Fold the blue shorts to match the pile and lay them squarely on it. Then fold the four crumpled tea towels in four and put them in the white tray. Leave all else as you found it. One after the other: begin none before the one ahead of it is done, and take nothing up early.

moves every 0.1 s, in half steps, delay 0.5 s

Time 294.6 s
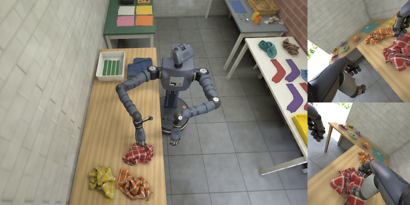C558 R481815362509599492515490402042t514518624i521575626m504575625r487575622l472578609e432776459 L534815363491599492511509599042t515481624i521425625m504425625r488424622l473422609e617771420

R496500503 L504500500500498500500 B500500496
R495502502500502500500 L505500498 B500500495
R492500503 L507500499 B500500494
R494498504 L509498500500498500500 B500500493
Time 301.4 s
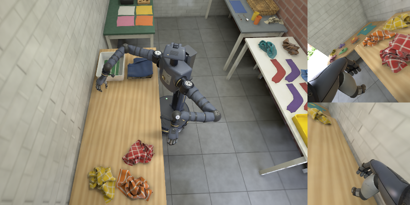C558 R379815490498599488428490431042t514518624i521575626m504575625r487575622l472578609e431777586 L529815363491599492515510598042t515481624i521425625m504425625r488424622l473422609e617785399

L530502497500494500500 B500500488
R500500496 L530500497500494500500 B500500489
R501500494500498500500 L529500496 B500500489
L525500495500496500500 B500500491
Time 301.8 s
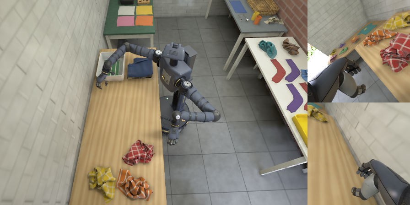C558 R378815497498599488426490434042t514518624i521575626m504575625r487575622l472578609e433777591 L530815363491599492514509599042t515481624i521425625m504425625r488424622l473422609e617787400

R500500496 L522500495500496500500 B500500492
R501500494 L521498497500496500500 B500500492
L519500498500496500500 B500500493
R502500496 L516500499 B500500494
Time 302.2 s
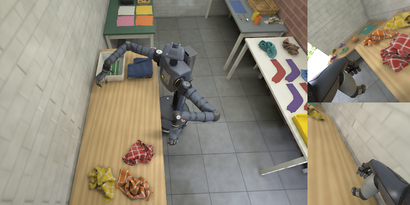C558 R377815502497599488424490436042t514518624i521575626m504575625r487575622l472578609e435777594 L531815363491599492513509599042t515481624i521425625m504425625r488424622l473422609e617789401

R501500494500498500500 L516500499500498500500 B500500495
R501500494 L514500498500496500500 B500500496
R500500496 L513500497 B500500497
R500500496 L510500498
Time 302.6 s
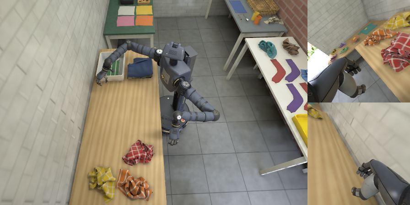C558 R377815506497599488422490438042t514518624i521575626m504575625r487575622l472578609e437777597 L532815362491599492513509599042t515481624i521425625m504425625r488424622l473422609e617790403

R501498494 L507500499 B500500499
R501498494500498500500 L504500500
L504500500500498500500
R500500496 L504500500
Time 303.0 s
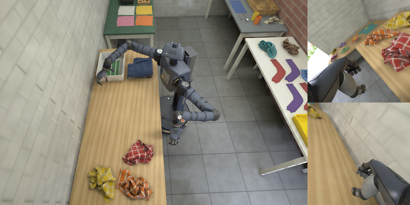C558 R377815507497599488422490438042t514518624i521575626m504575625r487575622l472578609e437777597 L533815362491599492512509599042t515481624i521425625m504425625r488424622l473422609e618791404

R501500498
hold
hold
hold
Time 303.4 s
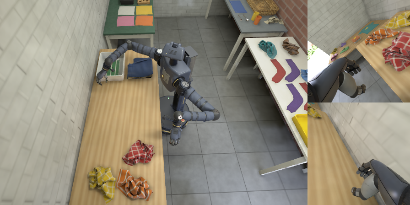C558 R377815506497599488423490437042t514518624i521575626m504575625r487575622l472578609e437777597 L534815362491599492512509599042t515481624i521425625m504425625r488424622l473422609e619791404

R501498503498506499500t501499500i500501500m500501500r500501500l501501500 L494504495500502500500t501498500r500504500l500503500
R504496504495512497500 L487508487500504500500t501491499i500504500m500502500
R507494508493520496500l500501500 L478514476503508499500t500497500i500503500m500503500
R508494511491526496500 L474518471503510499500t500493499i500504500m500502500
R511492510491528496500 L470520470503510499500t501484496i499509498m500505499l500501500
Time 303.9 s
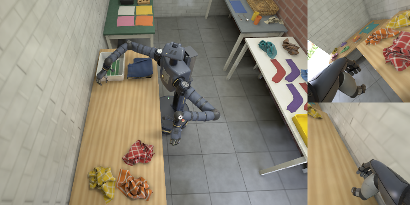C558 R377815506497599488423490437042t514518624i521575626m504575625r487575622l472578609e437777596 L534815362491599492511509599042t515481624i521425625m504425625r488424622l473422609e619791405

R513490511489528495500 L472520471503510499500t500498500i500502500m500501500
R513490511489528495500 L473522473503512499500t500506501i500498500
R514490512489528495500 L475522474501512498500m500499501
R514488512491528496500 L474520476500510500500
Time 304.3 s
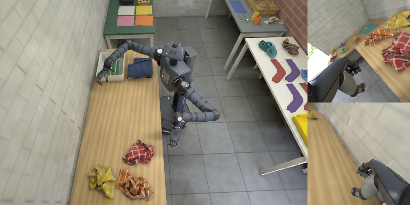C558 R378814507498599483414490449044t515518624i521576626m504576625r487576622l472579609e438777599 L530818358491599493516508598034t515476624i521428625m504427625r488428622l473425609e616789402

R514488512491528496500 L474520476502510501500
R517488511489528495500 L476522477503512499500
R519486512489528495500e506490510 L477522479503510499500
R519486512491528496500 L478522482503510499500
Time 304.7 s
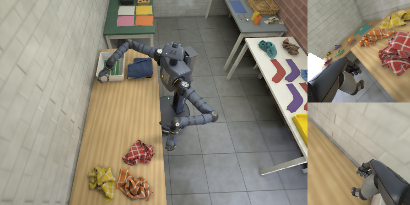C558 R381812509498597477406490466044t515518624i521576626m504576625r487576622l472579609e440777602 L525822353492600496524506597029t515474623i521430625m504429625r488428622l473426609e612788399

R519484512491528496500 L479522483503512499500
R519486512489528495500 L481522484502512501500
R521484512489528495500 L480522486502510501500
R521484512489528495500 L481522488501510498500
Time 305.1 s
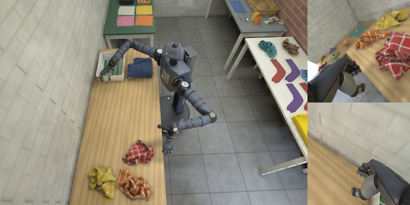C558 R385809511495595469401492490044t515518624i521576626m504576625r487576622l472579609e441776604 L519827347492600499532504595034t515478624i521428625m504428625r488428622l473426609e608786396

R521484512489526495500 L482522491501510498500
R521484512488520496500 L484524492502508501500
R521484512486510497500 L486524493502506501500
R521484515480498499500 L487524496
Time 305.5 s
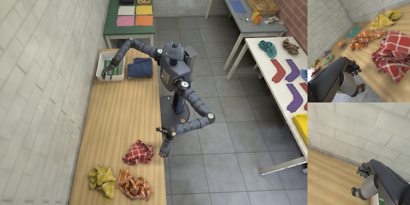C558 R388806513492593464401495510044t515518624i521576626m504576625r487576622l472579609e442775605 L515832344493600501539502592034t515478624i521428625m504428625r488428622l473426609e604786393

R523484516477488502500 L486522497
R525480517476484504500 L487524498
R527478518474482503500 L487526498
R528478516473482505500 L488526496
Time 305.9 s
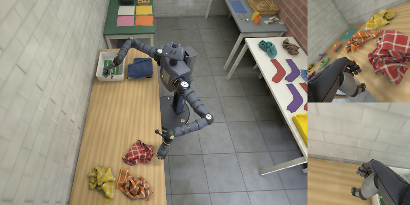C558 R393802516488589456404500527044t515518624i521576626m504576625r487576622l472579609e443775608 L511838342494600503546500589034t515478624i521428625m504428625r488428622l473426609e601785392

R528478516473482505500 L488524496500500500500
R530478517476482504500 L489526499
R528478516476484504500 L491526500
R522480513479488503500 L494520499
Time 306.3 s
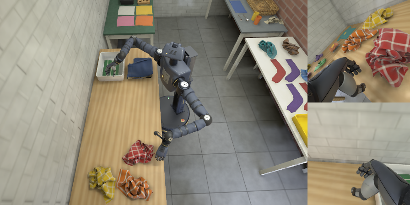C558 R398798519491581442402502518044t515518624i521576626m504576625r487576622l472579609e451778619 L509842341494600503546500589034t515478624i521428625m504428625r488428622l473426609e598785390

R517486511486490502500 L496514498
R509494504493494501500 L498508499
hold
R500500500
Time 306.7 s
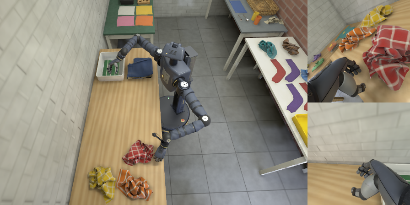C558 R405793522498567426400501504044t515518624i521576626m504576625r487576622l472579609e461781629 L506848341494600503546500589034t515478624i521428625m504428625r488428622l473426609e595785389

hold
hold
hold
L496500504500496500500r500503500l500503500
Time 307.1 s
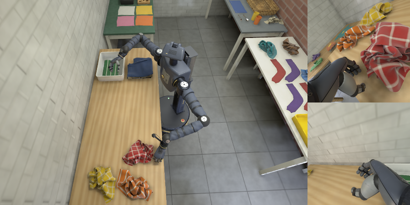C558 R407790523501562421400500499044t515518624i521576626m504576625r487576622l472579609e464781632 L505850340494600503546500589034t515478624i521428625m504428625r488428622l473426609e594785388

L490502506500490500500t500492499i500503500m500502499
L484504510498482499500t500498501i500502501m500503500
L480504513498480499500t500494500i500502500
L478502513500486500500t501486496i500508498m500505499
L477502511t500501500i500501500m500501500
L475502510
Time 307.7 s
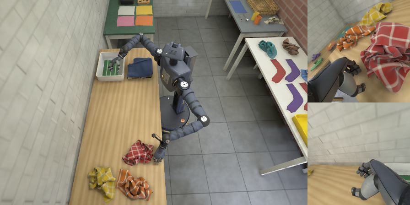C558 R407790523501562421400500499044t515518624i521576626m504576625r487576622l472579609e464781632 L504851341493600503543500590033t515477624i521429625m504429625r488430622l473428609e593785388

L478500509i500497501
L481500506
L487500504
L492500503
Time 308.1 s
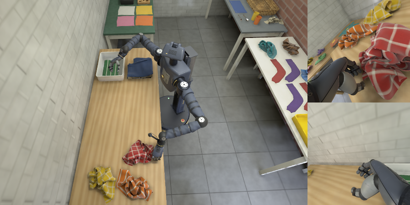C558 R407790523501562421400500499044t515518624i521576626m504576625r487576622l472579609e464781632 L500851343493600502534500594017t516466622i521435624m504433625r488431622l473429609e588785386

hold
hold
hold
hold
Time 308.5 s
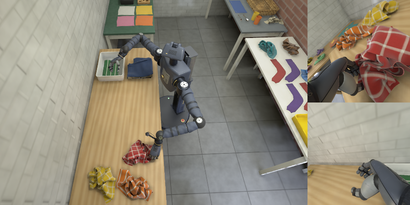C558 R407790523501562421400500499044t515518624i521576626m504576625r487576622l472579609e464781632 L496851345493600502534500594028t515475624i521432625m504432625r488431622l473429609e585785385

L500502500
hold
L500504500
L500504500t500496500i500502500m500501500r500506500l500506500
Lt501487497i500506499m500503499
Lt502480494i500510497m500505498
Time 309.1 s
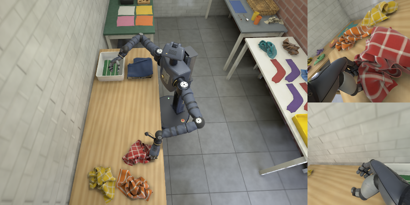C558 R407790523501562421400500499044t515518624i521576626m504576625r487576622l472579609e464781632 L495852345493600502534500594028t515475624i521432625m504432625r488431622l473429609e584785385

Lt502482494i500509497m500506498r500503500l500503500
Lt501493498i500504499m500503500
L500500500t499502502i500500501r500502500l500502500
L500502500t499506503i500499501m500499501r500502500l500502500
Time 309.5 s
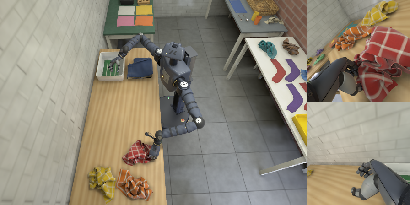C558 R407790523501562421400500499044t515518624i521576626m504576625r487576622l472579609e464781632 L495852345493600502534500594022t515471624i521434625m504433625r488435622l473433609e584785385

Lt499506503m500500501r500503500l500503500
Lr500503500l500503500
Lt500504501i500499501
Lt500497499i500502500m500501500l500502500
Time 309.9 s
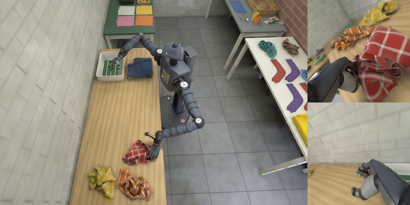C558 R407790523501562421400500499044t515518624i521576626m504576625r487576622l472579609e464781632 L495852345493600502534500594004t516458620i521440624m504438624r488438622l473436609e584785385

Lt501491497i499505499m500503500r500501500
Lt502483494i499510497m500505499
L500500500t503478490i499512495m500507498r500501500l500501500
Li500512496m500506498r500502500l500501500
L500500500t502481491l500502500
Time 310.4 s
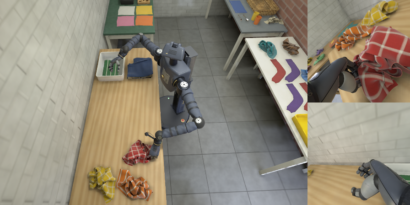C558 R407790523501562421400500499044t515518624i521576626m504576625r487576622l472579609e464781632 L495852345493600502534501594010t515464623i521439625m504438624r488442622l473440609e584785385

L500502500i500513495
Lt502480491i499514495m501506499r500502500l500502500
Lm501506498
Lt502480490
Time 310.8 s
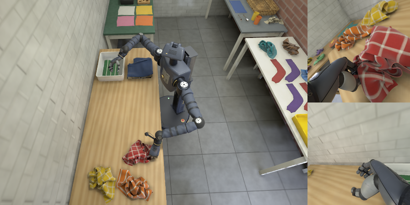C558 R407790523501562421400500499044t515518624i521576626m504576625r487576622l472579609e464781632 L495852345493600502534500594000t516456621i521442624m504443623r488444622l472442609e584785385

Lt503479489i499516494m500507497r500502500l500502500
Lm500507498
hold
hold
Lt503478489m500507497
hold
Ll500501500
Li499516494r500501500
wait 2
L511496496t503477489
L520488492i500516493
L528474489m500507497
L529460490i499517493
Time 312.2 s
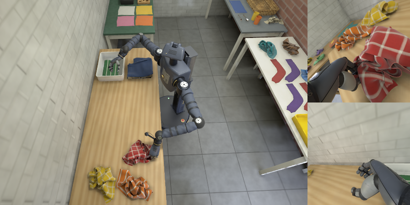C558 R407790523501562421400500499044t515518624i521576626m504576625r487576622l472579609e464781632 L495852345493600502534501594000t516457622i520443625m504444624r488448622l472446609e584785385

L519450498i498518493
L505446507m501506498
L500446513r500501500l500501500
L498446517
L498444517500502500500t503479489
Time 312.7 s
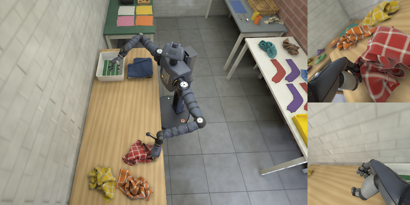C558 R407790523501562421400500499044t515518624i521576626m504576625r487576622l472579609e464781632 L499848343493600502534500594000t516454621i522441626m504446624r488448622l472446609e589785386

L497446519500506500500i500519492
L495448520497510501500
L490448520495514502500
L485450521495514502500
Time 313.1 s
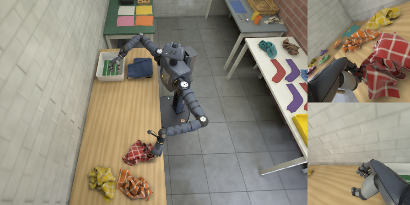C558 R407791523501562421400500499044t515518624i521576626m504576625r487576622l472579609e464781632 L501837345493600502534500594000t515454621i520441626m504446624r488449622l472447609e592784387

L480450522496516503500
L478452522496516503500
L476456522495514502500
L478464518496512503500
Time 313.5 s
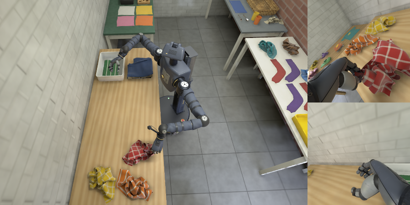C558 R407790523501562421400500499044t515518624i521576626m504576625r487576622l472579609e464781632 L500826349493600501539502592000t516454621i522441626m504446624r488449622l472447609e593783388

L485474513496508503500
L493486505499504502500
hold
hold
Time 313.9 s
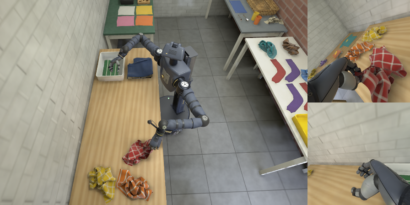C558 R407790523501562421400500499044t515518624i521576626m504576625r487576622l472579609e464781632 L496815353491600498549506587000t516453621i522441626m504446624r488449622l472447609e591782387

hold
hold
hold
hold
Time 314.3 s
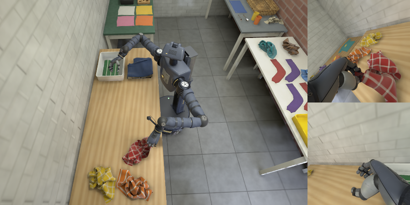C558 R407790523501562421400500499044t515518624i521576626m504576625r487576622l472579609e464781632 L493810356490599497553508584000t516453621i522441626m504446624r488449622l472447609e590782387

hold
hold
hold
hold
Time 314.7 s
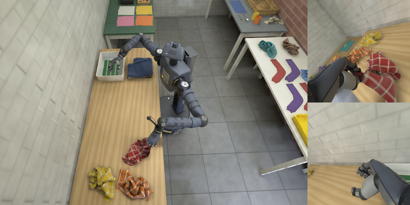C558 R407790523501562421400500499044t515518624i521576626m504576625r487576622l472579609e464781632 L493810356490599497553508584000t516453621i522441626m504446624r488449622l472447609e590782387

hold
L495486506497502501500
L488470514495502502500
L480454526494504504500
L475442532492506503500
L474438534492506503500
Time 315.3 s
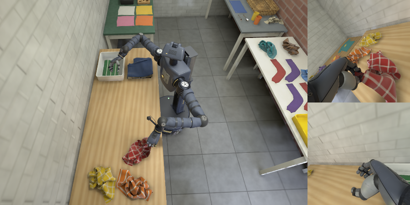C558 R407790523501562421400500499044t515518624i521576626m504576625r487576622l472579609e464781632 L493811356490599497553508584000t516453621i522441626m504446624r488449622l472447609e590782387

L473436536491506504500e471480495
L473438536491506504500e471476495
L473438536491506504500
L474440539491506504500
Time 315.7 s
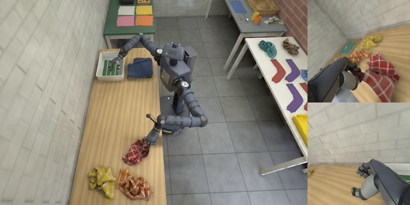C558 R407790523501562421400500499044t515518624i521576626m504576625r487576622l472579609e464781632 L490803359488599494555512583000t516453621i522441626m504446624r488449622l472447609e587780386

L473442540491506504500
L473440540491506504500
L473442540490506502500
L472442542489506504500
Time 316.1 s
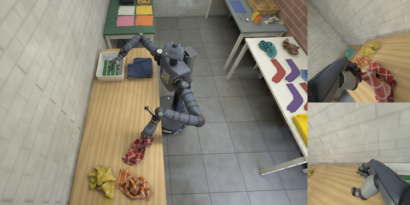C558 R407790523501562421400500499044t515518624i521576626m504576625r487576622l472579609e464781632 L483788367484598487558520579000t516453621i522441626m504446624r488449622l472447609e580776384

L472444542491506504500
L472444542491508504500e463464506
L471444544491508504500
L473444545493508505500
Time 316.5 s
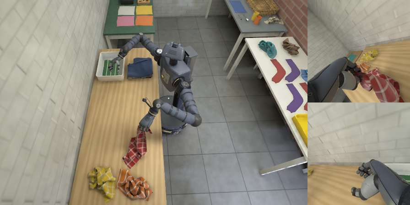C558 R407790523501562421400500499044t515518624i521576626m504576625r487576622l472579609e464781632 L478777375481596482561526575000t516453621i522441626m504446624r488449622l472447609e572771384

L473446545495508506500
L473448545495508506500
L472448547496508504500
L472448547497510505500
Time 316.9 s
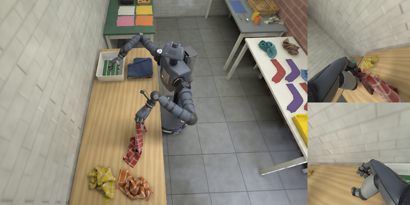C558 R407791523501562421400500499044t515518624i521576626m504576625r487576622l472579609e464782632 L472765383477594476564533569000t516453621i522441626m504446624r488449622l472447609e564764385

L471448548496510507500
L473448549495510506500e468464520
L473450549495508506500e469462522
L472450551495508506500
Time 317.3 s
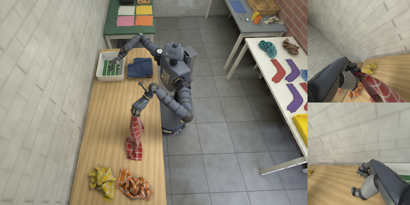C558 R407790523501562421400500499044t515518624i521576626m504576625r487576622l472579609e464782632 L465753393472592473566539564000t516453621i522441626m504446624r488449622l472447609e555758387

L472452551495510506500
L473454554496510507500
L473456554496510507500
L472456556495510506500
